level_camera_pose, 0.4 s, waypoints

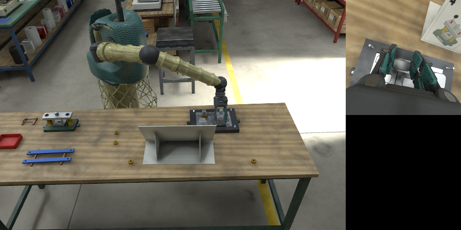R 241 1193 1362, -1 84 -55, -100 0 1, 42. Base. Camera 1276, -3 64 77, 100 5 0
R560798591499584445400500501042 B500500500

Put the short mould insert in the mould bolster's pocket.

R560801591499584445400500501033
